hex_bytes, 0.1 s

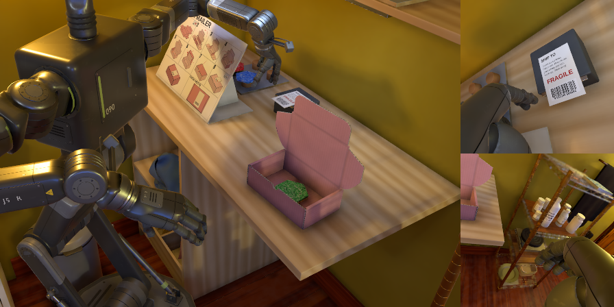R -82 666 672, 17 97 19, 98 -18 -1, 80, tips 15 -1 124, 21 94 126, 4 95 126, -13 95 122, -28 96 107. L 140 739 1442, -26 96 -10, -61 -24 -75, 96, tips 15 12 123, 23 -106 124, 6 -107 125, -10 -40 66, -21 -39 60. Base. Camera 1797, 2 58 81, 100 -4 0

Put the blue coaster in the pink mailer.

8008008008008008002AD8008008008008008008008008008008008008008008007F16CA80585E7BC747000800800800800800800800800800800800800800800800800800800
